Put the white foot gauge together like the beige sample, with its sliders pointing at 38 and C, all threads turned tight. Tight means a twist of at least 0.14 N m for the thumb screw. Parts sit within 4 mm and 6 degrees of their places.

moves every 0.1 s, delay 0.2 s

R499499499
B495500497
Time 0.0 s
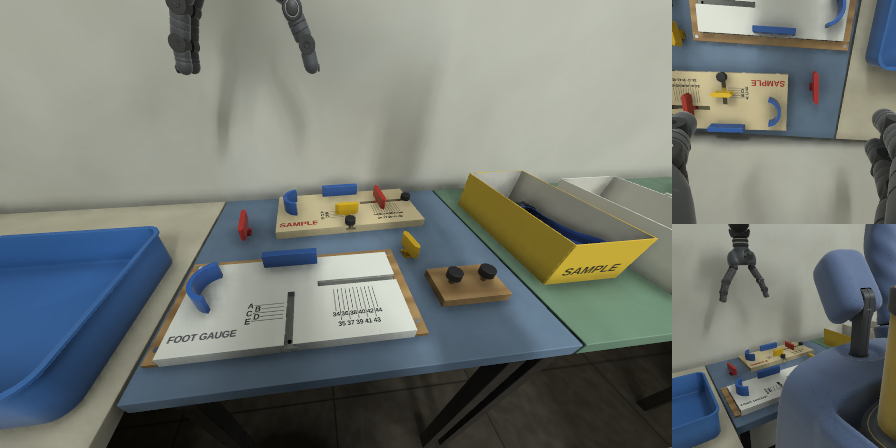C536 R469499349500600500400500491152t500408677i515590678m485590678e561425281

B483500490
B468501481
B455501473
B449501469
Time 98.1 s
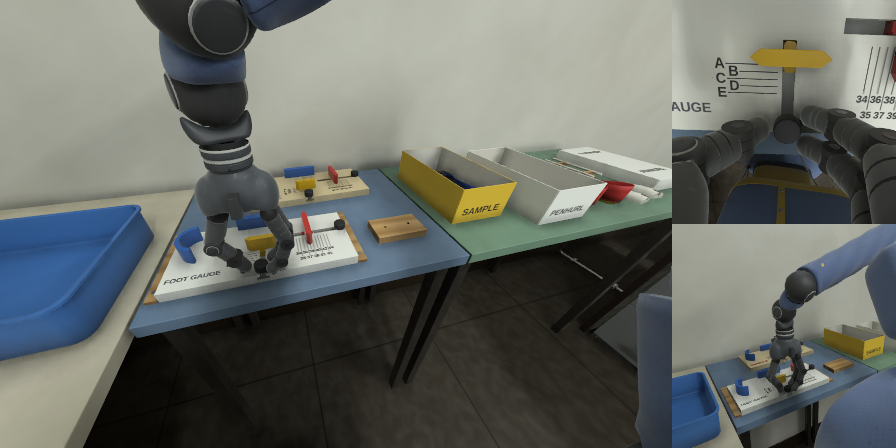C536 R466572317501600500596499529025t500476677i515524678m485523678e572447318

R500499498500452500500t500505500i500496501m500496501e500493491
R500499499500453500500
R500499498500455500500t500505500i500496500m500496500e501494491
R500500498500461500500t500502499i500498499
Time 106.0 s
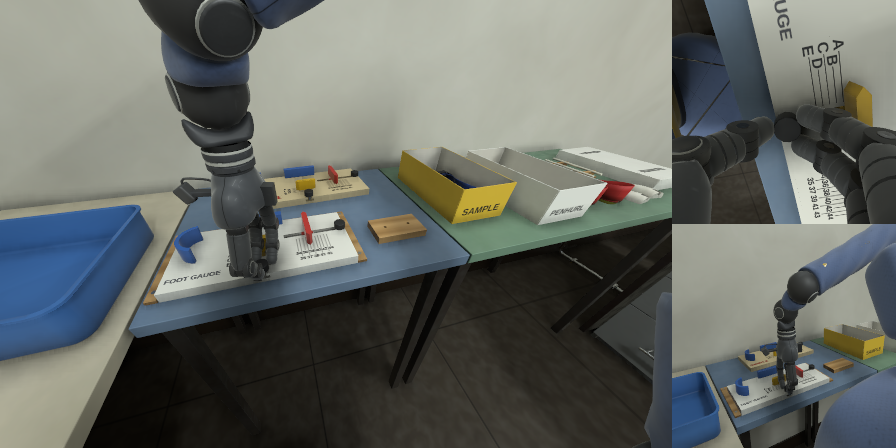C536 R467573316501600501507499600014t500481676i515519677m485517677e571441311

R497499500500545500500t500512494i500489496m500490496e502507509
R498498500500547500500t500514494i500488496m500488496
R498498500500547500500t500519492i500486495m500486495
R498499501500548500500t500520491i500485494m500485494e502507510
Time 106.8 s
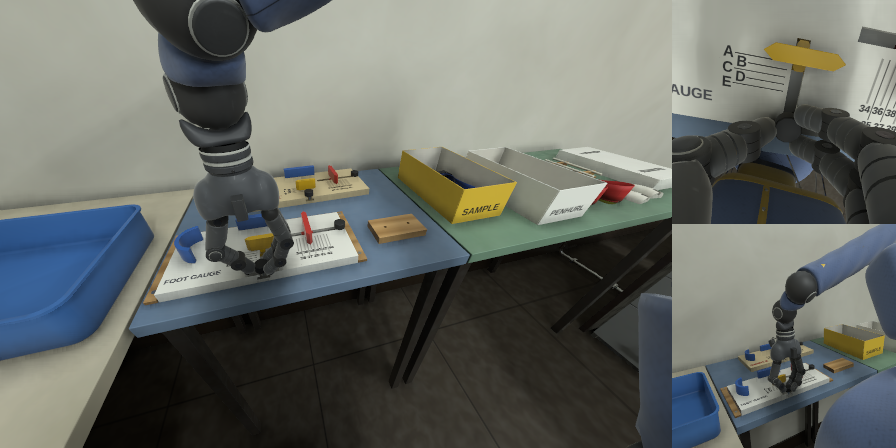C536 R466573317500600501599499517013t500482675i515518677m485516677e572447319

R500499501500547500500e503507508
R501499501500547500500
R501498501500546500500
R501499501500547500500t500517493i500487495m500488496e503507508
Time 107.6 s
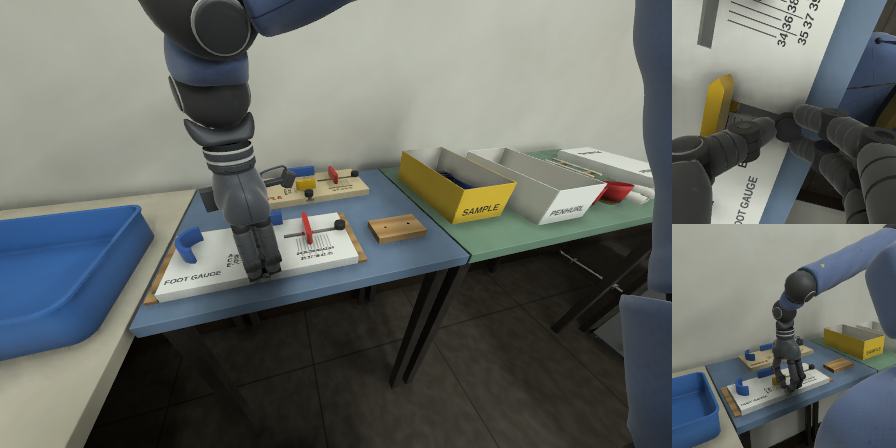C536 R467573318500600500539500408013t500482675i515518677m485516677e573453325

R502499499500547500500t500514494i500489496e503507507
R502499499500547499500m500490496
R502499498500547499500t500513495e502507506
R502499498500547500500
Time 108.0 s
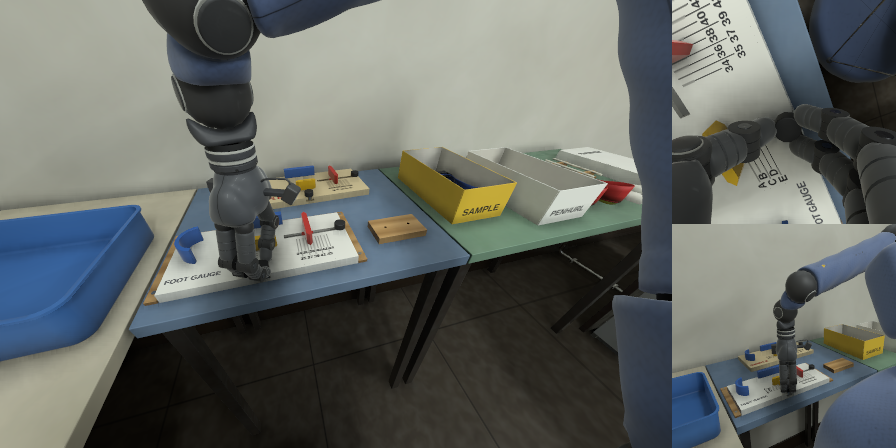C536 R467573318500600500461500408013t500482675i515518677m485516677e574457329

R502499497500547500500i500490496e502507506
R502499497500546499500m500491497
R501499497500547499500
R500499497500547500500e501506506
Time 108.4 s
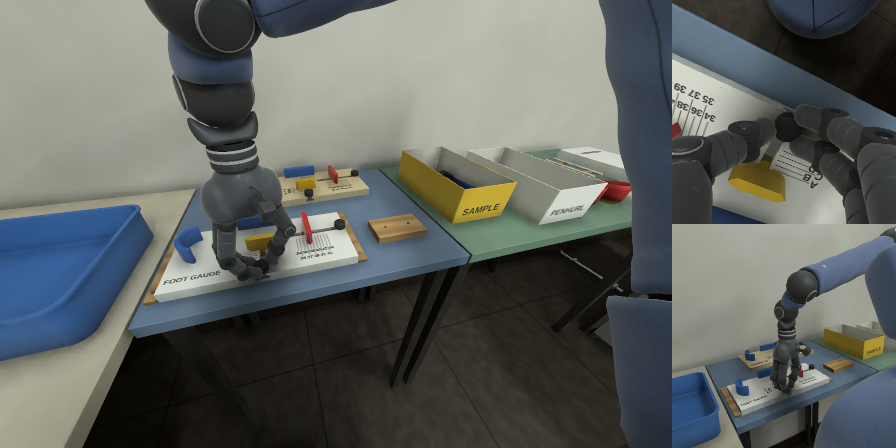C536 R468573317500600500410500457013t500482676i515518677m485516677e574459331

R500499497500547500500
R500499497500545499500t500510496i500491497m500492497
R499499497500538499500t500504499i500496499m500497499e500505505
R499499498500528500500t500499500i500501500m500501500
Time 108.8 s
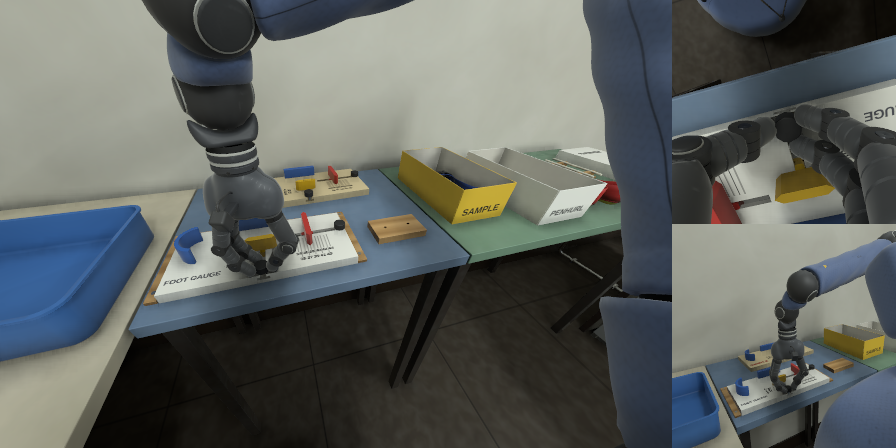C536 R468573317500600500403500526013t500482676i515518677m485516677e574462334

R499499498500516500500t500498500i500502500m500502500
R499499498500506500500t500497500i500503500m500503500
Ri500503500
Rm500502500
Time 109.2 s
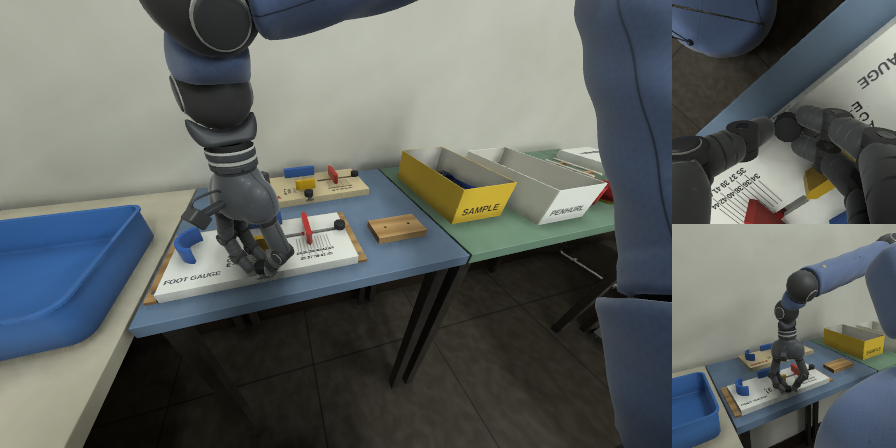C536 R468573316500600500414500551018t500479676i515521678m485519678e574463335

Ri500501500
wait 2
R500499499500487500500
R500499499500472500500e503497496
R500499500500461500500
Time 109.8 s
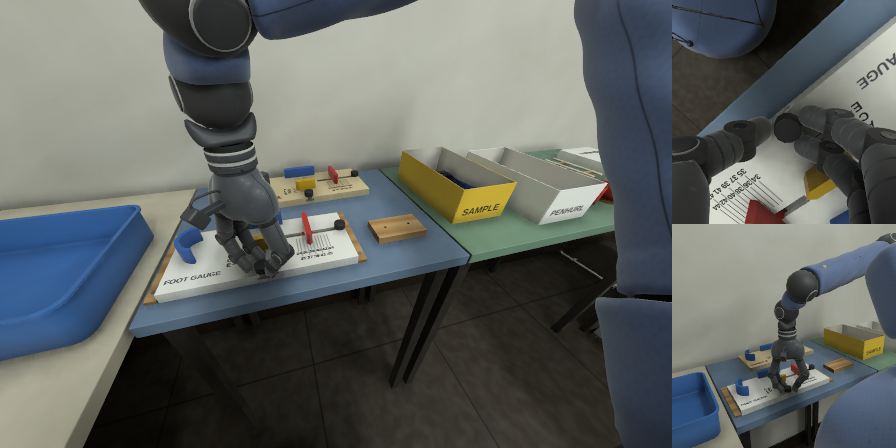C536 R468573316500600500410500544021t500478676i515522678m485521678e574463335

R500499500500455500500e503494494
R499499500500454500500
R499498500501453500500
R499499501501453500500e500494494
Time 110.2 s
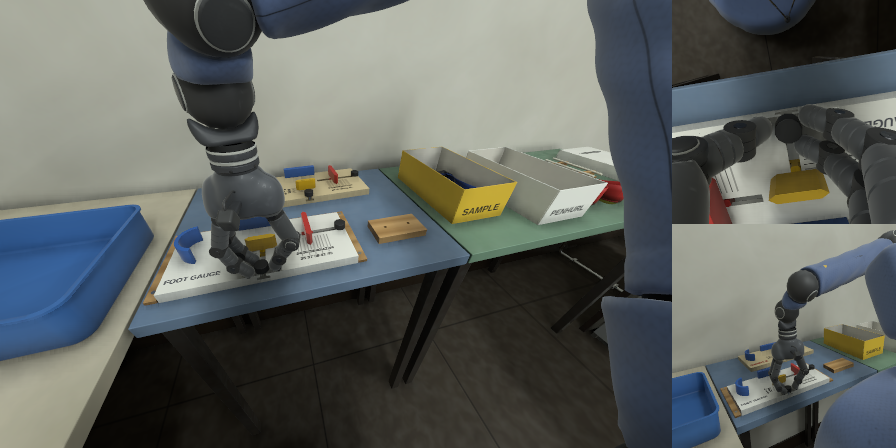C536 R468573316500600500401500490021t500478676i515522678m485521678e575461333

R499499501500452499500
R498498500500453499500m500499499e500494494
R498499500500453500500
R499499499500453500500e501494494
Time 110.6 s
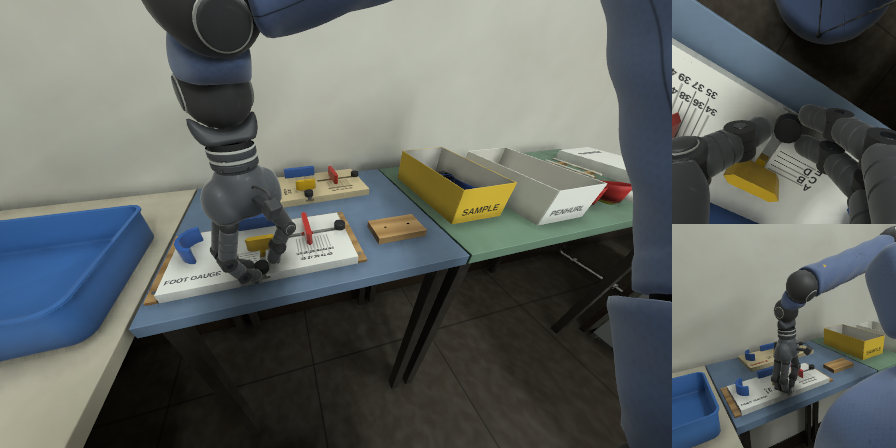C536 R468573317501600500439501421021t500478676i515522678m485521678e574457329

R498499499500453500500
R498499499501453500500e500494493
R498499499500452500500
R498499498500452500500e500493493
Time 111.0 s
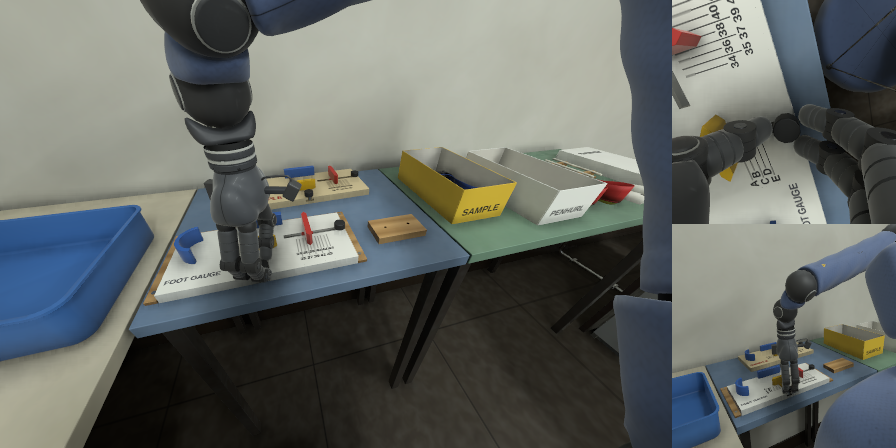C536 R467573317501600500498500400021t500478676i515522678m485520677e574455328

R498499499500453500500m500500501
R498499498500453500500t500499500m500502501e500493492
R498499498500453500500
R499499498500452500500m500502500
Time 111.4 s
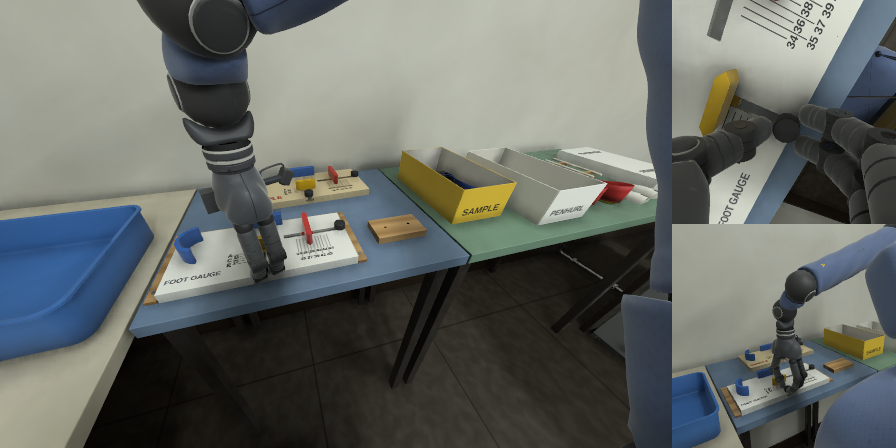C536 R467573317501600500571500430022t500478676i515522678m485521678e573451323

R499499498500452500500t500499500i500501500e500494493
R499499498500453500500t500498500
R499499498500453500500m500501500e500493492
R499499498500453500500
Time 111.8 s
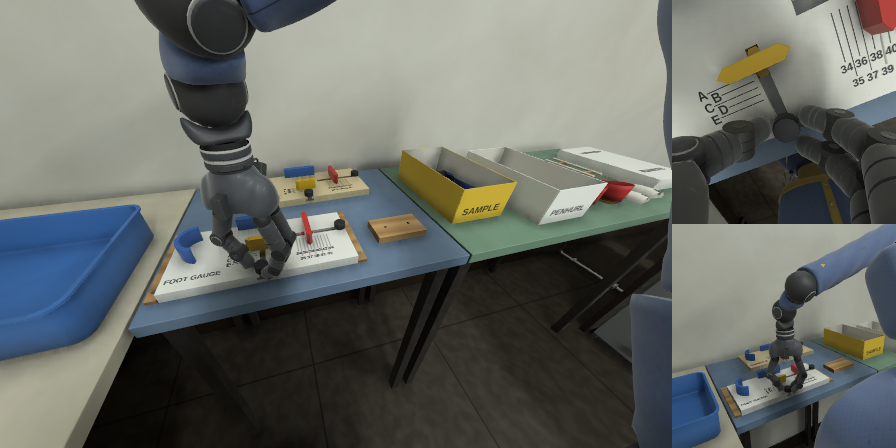C536 R466572317501600500599499486024t500477676i515523678m485523678e572449320

R500499498500453500500e501494492
R500499498500452501500
R500499498500453501500t500501500i500498500m500498500e501494492
R500499498500453500500t500504500i500496500m500496500
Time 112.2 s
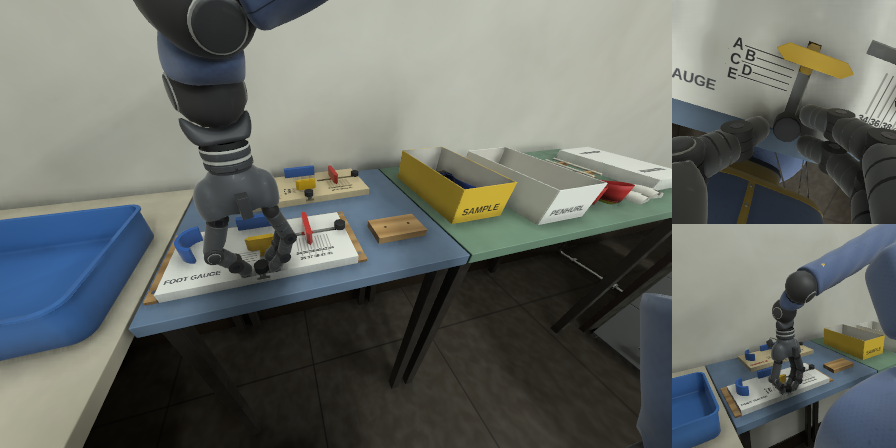C536 R467572316501600500583499556026t500475676i515523678m485523678e571445317

R500499498500453500500i500496500
R500500498500458500500t500504500i500496500m500496500e500495492
R500500499500465500500t500499500i500499500m500501500
Rt500506498i500495498m500495498
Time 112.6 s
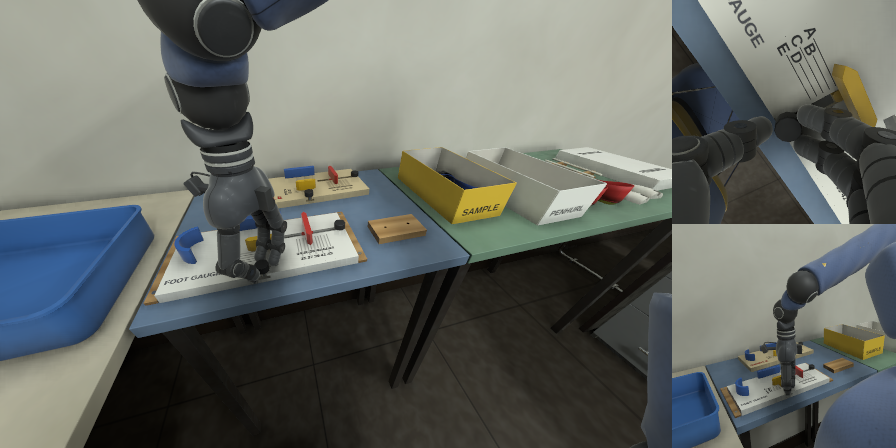C536 R467573316500600500526500596019t500478676i515521678m485520678e571443313

R499499499500504500500t500514494i500488495m500489496
R499499499500524500500t500523490i500481493m500482493
R498499499500539500500t500522489i500481492m500482492e501505507
R498498500500546500500t500522490i500481493m500481493
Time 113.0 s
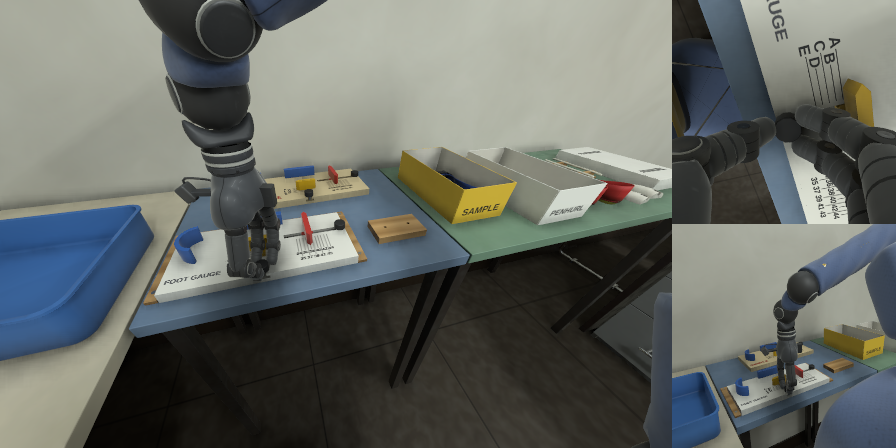C536 R467573316500600500520500598013t500482675i515519677m485518677e571443312

R498498500500547500500t500521490m500483493
R498498500500546500500m500483494e501507509
R499498501501547499500t500520491i500483493m500484494
R499498501501549499500t500519492i500484494
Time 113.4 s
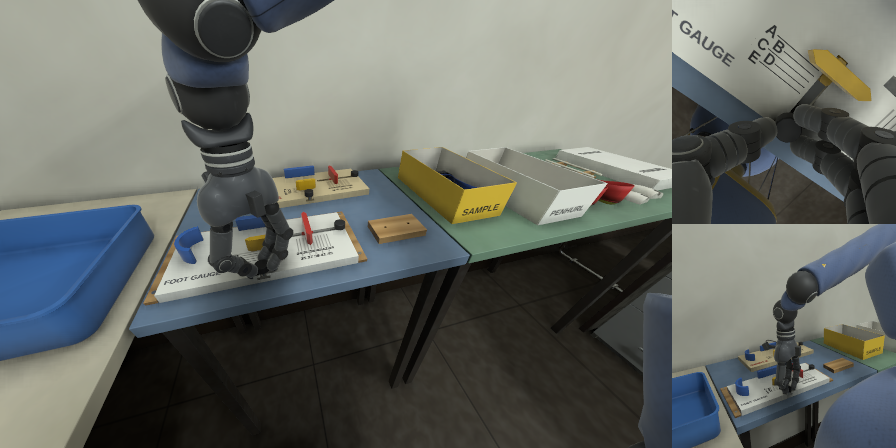C536 R466573316500600500573500569012t500482675i515518677m485517677e572445315

R499499501500549500500t500518492i500485494m500486494e504509510
R500499501500548500500m500486495
R500498501500549500500t500517493i500486495m500487495e503508509
R501499501500549500500t500517493
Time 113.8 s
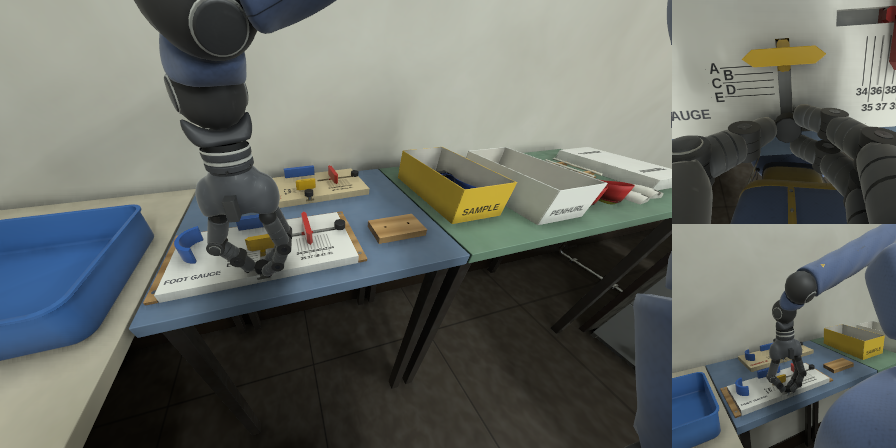C536 R466573317501600500600499493013t500482675i515517677m485517677e572448320

R501499501500548500500t500516493i500487495e503507509
R501499500500547499500m500488495
R502499500500547499500t500515493i500488495
R502499500500547500500t500515494e505508507
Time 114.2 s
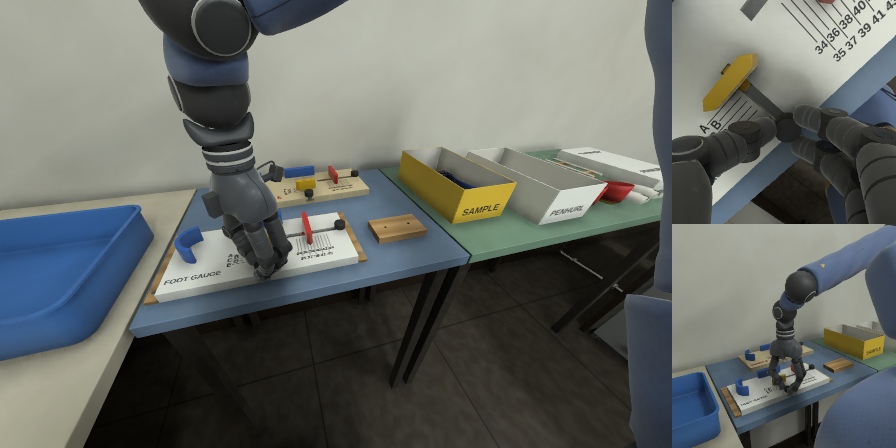C536 R466573317500600500575500434013t500482675i515518677m485517677e573451323

R502499499501546500500i500488496
R502499499500546499500
R502499499500547499500e502507507
R502499498500547500500
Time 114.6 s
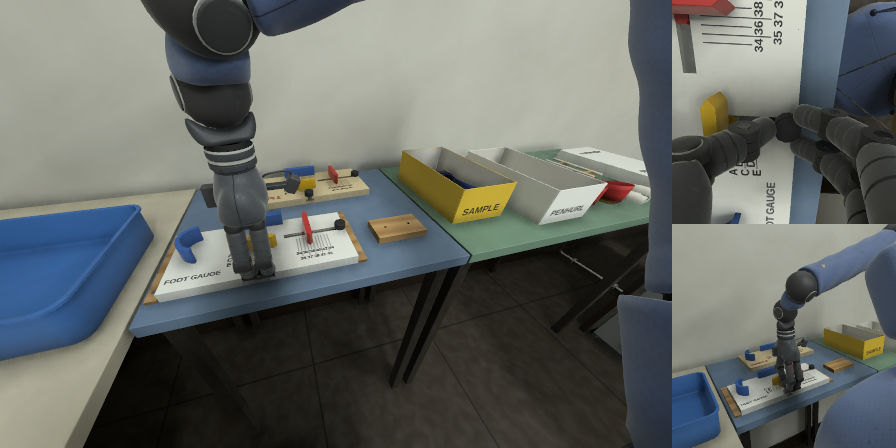C536 R467573318500600500505500400013t500482675i515518678m485517677e574455327

R502499498500546500500t500514494m500489496e502506506
R502499498500546499500i500489496
R502499497500546499500
R502499497500547500500t500513495m500489496e503508507
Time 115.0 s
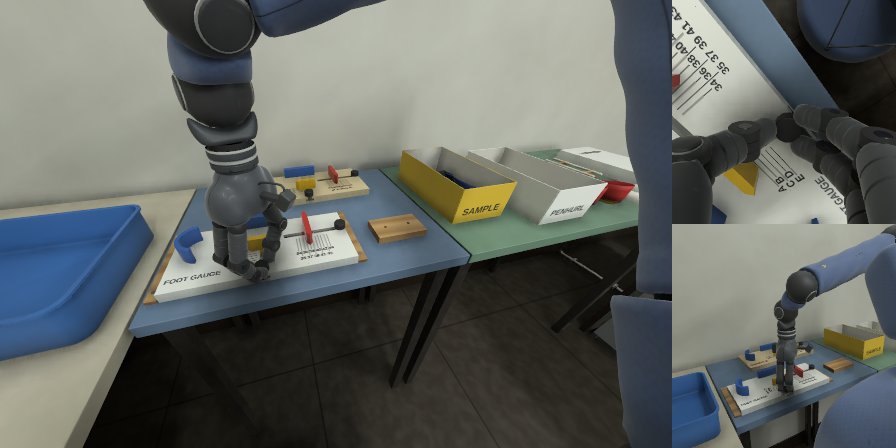C536 R467573317500600500445500416013t500482675i515518678m485517677e574457329

R501499497500547500500i500489496
R501499497500547500500e501506506
R500499497500547500500
R500499497500547500500t500512495i500489496m500490496e500507506
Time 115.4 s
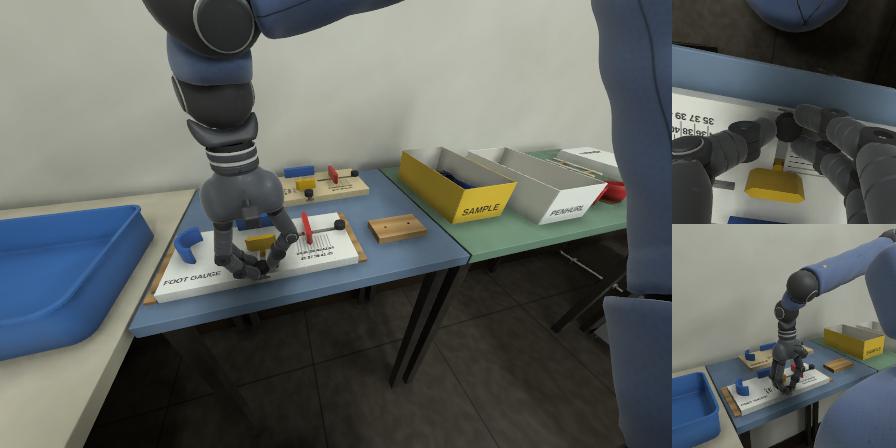C536 R468573317500600501402500481013t500482675i515518678m485517677e575460332

R500499497499542500500t500507498i500494498m500494498
R499499498500533500500t500501500i500499500m500499500
R499499498500523499500t500499500i500501500m500501500e499502502
R499499498500511499500t500498500i500502500m500503500
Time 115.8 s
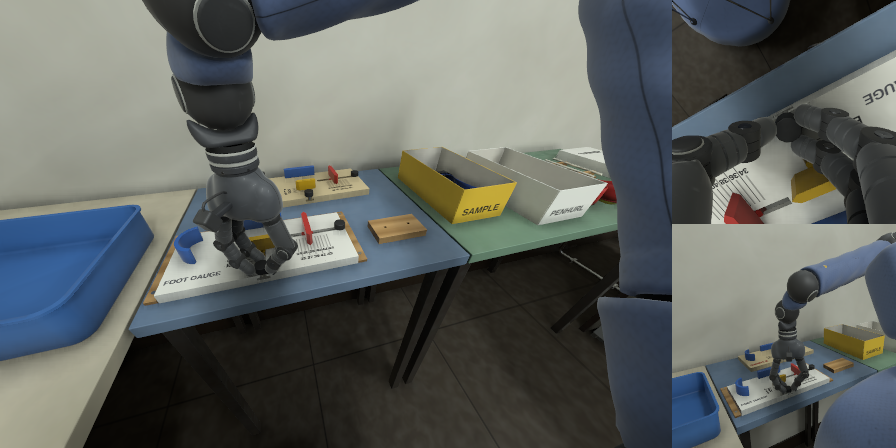C536 R468573316500600500407500538014t500482676i515519678m485518678e575462334

Rt500497500i500503500m500503500
hold
Ri500502500m500502500
Ri500502500
Rt500498500
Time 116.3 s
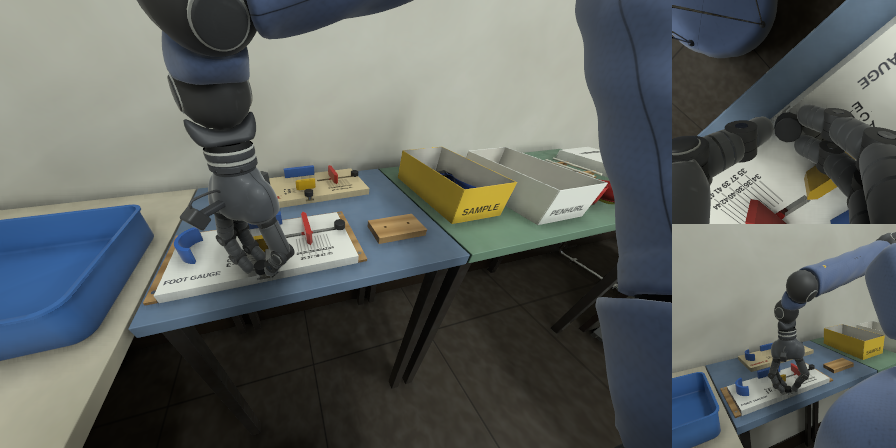C536 R468573316501600500414500551021t500478676i515522678m485522678e574462335

Rm500501500
hold
R500500499500495500500t500499500m500501500
R500499499500482500500
R500499500500470500500e502497497
R500499500500461500500
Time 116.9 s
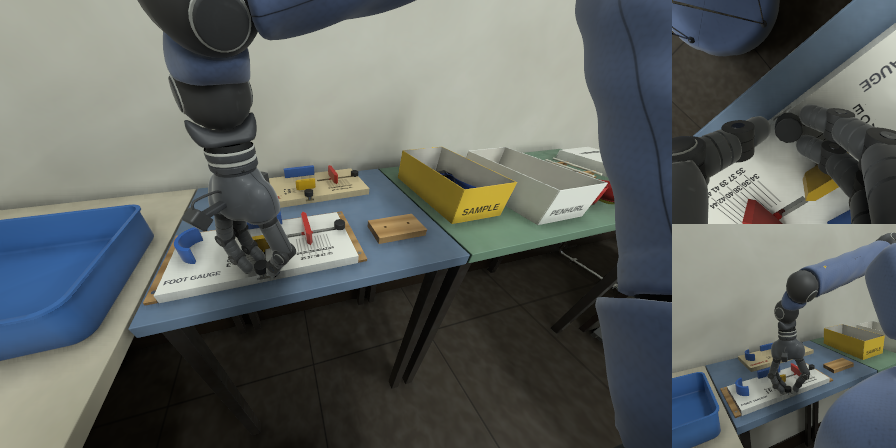C536 R468573316501600500408501540025t500476676i515523678m485523678e574462335

R499499500500456500500e502495495
R499498501500454500500
R499498501500453500500e501494494
R499499500500454500500
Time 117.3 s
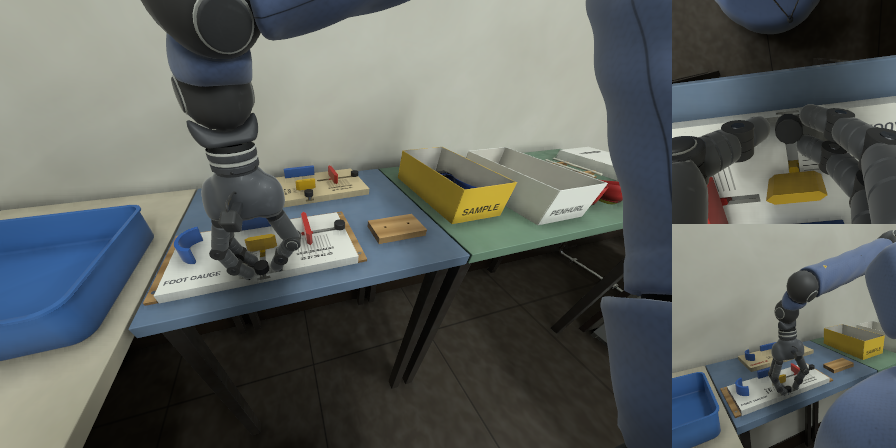C536 R468573316501600500401501486025t500476676i515523678m485523678e574461333

R499499500500454500500e500495494
R498499500500454500500
R498498500501454500500
R498499500501454500500e500494493
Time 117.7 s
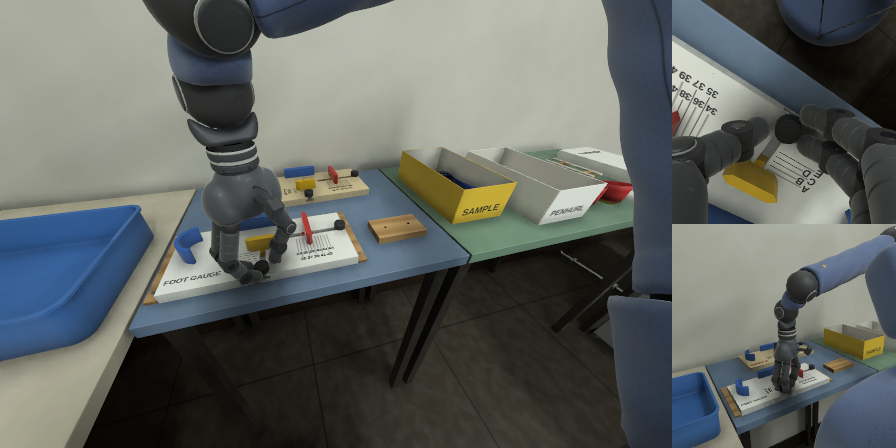C536 R468573317501600500434500425025t500476676i515523678m485523678e574458330

R498499499500453500500
R498499499500453500500e500493493
R499499499500453500500
R498499498500453500500e499494494
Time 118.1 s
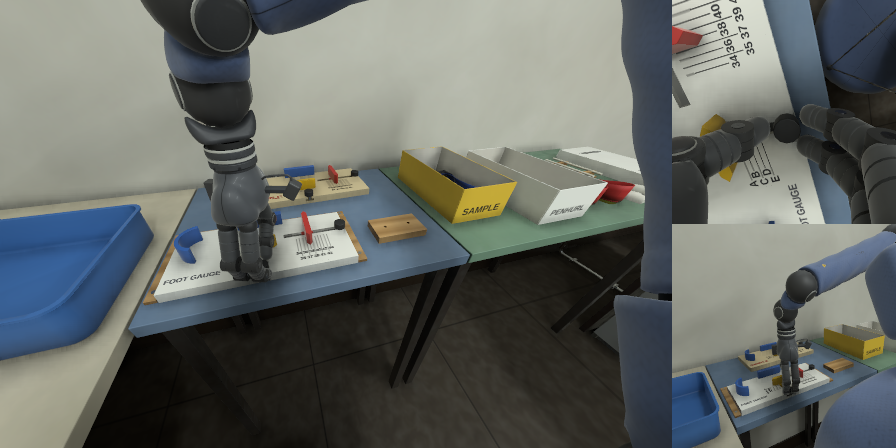C536 R467572317501600500508500400025t500476676i515523678m485523678e574454326

R498499499500452500500
R498499498500452500500e499494492
R498499498500452500500
R499499498500452500500e499494493
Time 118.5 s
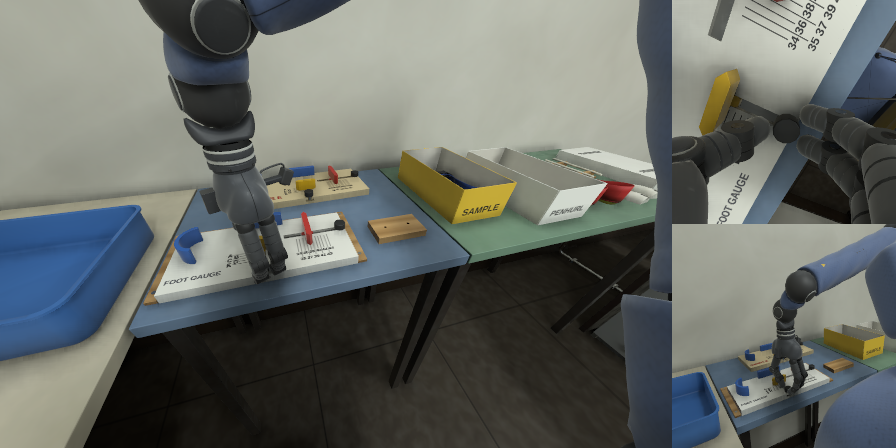C536 R467573317501600500566500425025t500476676i515523678m485523678e573452324

R499499498500452500500
R499499498500452500500e500493492
R499499498500452500500
R499499497500452500500e501494492
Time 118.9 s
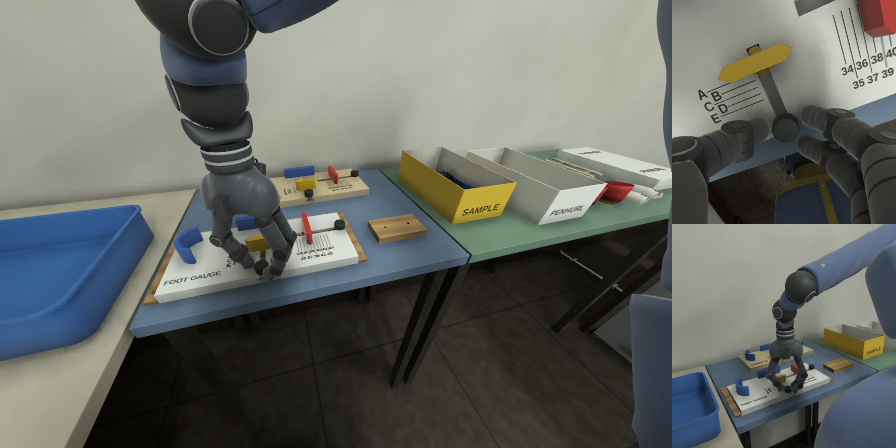C536 R467573317501600500600499498025t500476676i515524678m485523678e572448319

R500499498500452500500
R500499498500452501500e502494492
R500499498500451501500i500498500m500499500
R500499498500452500500t500504501i500494500m500495500
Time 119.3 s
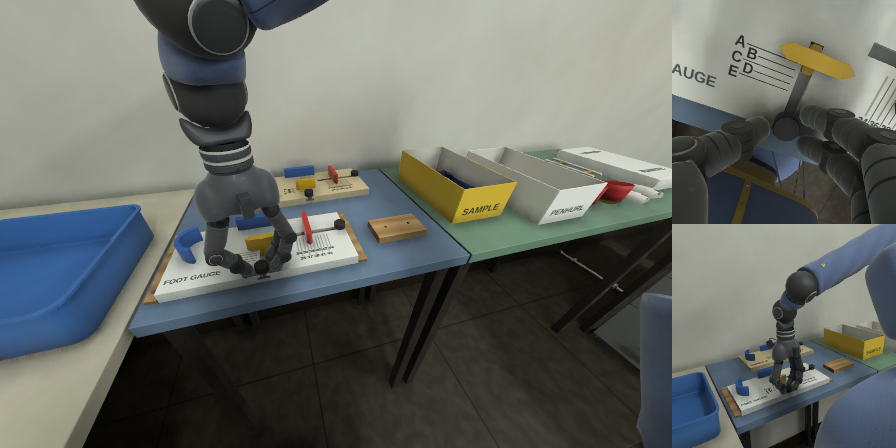C536 R467573316501600500575499566025t500476676i515524678m485523678e572445315

R500499499500453500500e499494491
R500499499500456500500t500504500i500494499m500495500
R500499498500463500500i500498499m500499500
R500500498500478500500t500509496i500492497m500494498
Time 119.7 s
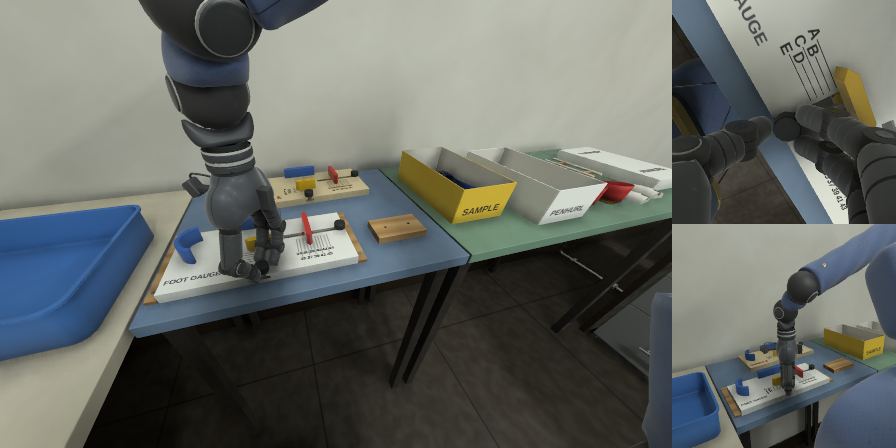C536 R467573316500600500514500599018t500479677i515520679m485519678e571442312

R499500499500500500500t500519492i500484494m500487495
R499499499500520500500t500523490i500479492m500483493e501502503
R498499499500535500500t500517493i500483494m500487495
R498499500500544500500t500518492i500483493m500487495
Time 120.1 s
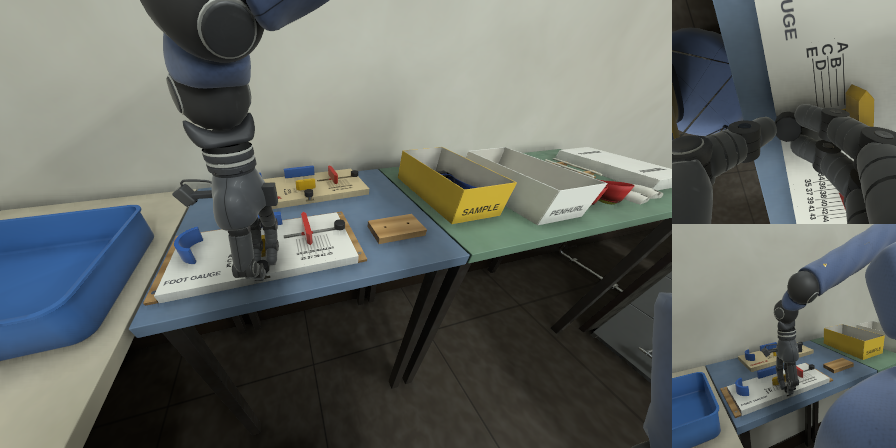C536 R467573316500600500508500600013t500482676i515518678m485516677e571442312

R498499500500548500500t500519491i500481492m500486494e502507509
R498499500500549500500t500522489i500479491m500484493
R499499501500549500500t500522490i500480492
R499499501500549500500m500485494e501508509
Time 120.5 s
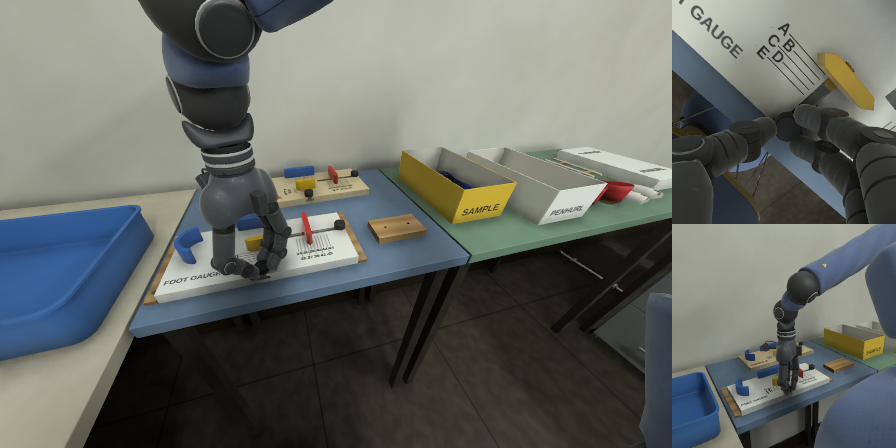C536 R467573316500600500564500577012t500482676i515518678m485516677e572444315

R499499501500549499500
R500499501500549499500
R500499501500549500500e503507509
R501499501500549500500
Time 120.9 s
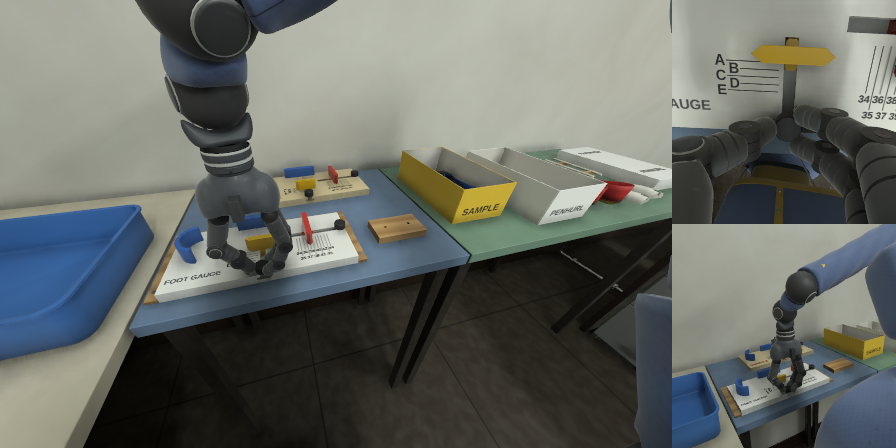C536 R466573317500600500599500513012t500482676i515518678m485516677e572447319

R502499501500548499500
R502499501500549499500t500521490i500481492m500486494e503507507
R502499501500549500500
R503499500500548500500
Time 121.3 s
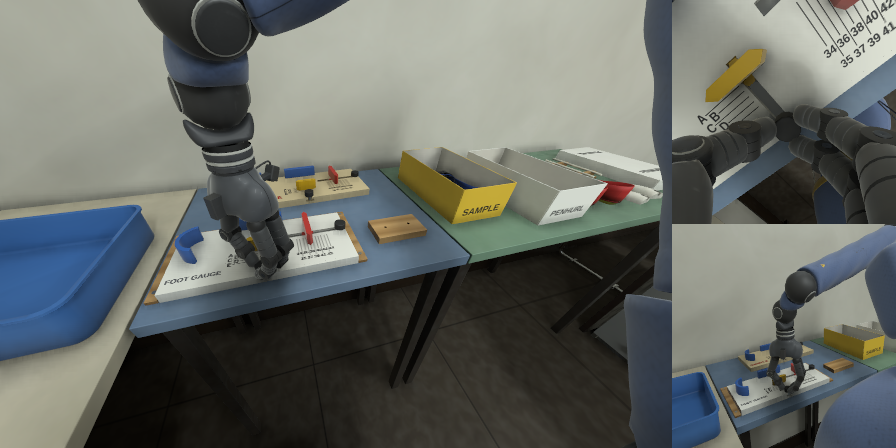C536 R466573317500600500582500443012t500482676i515517678m485516677e573451323

R503499500500547499500e502506507
R503499499500547499500
R503499499500546499500e502506506
R503499499500546499500
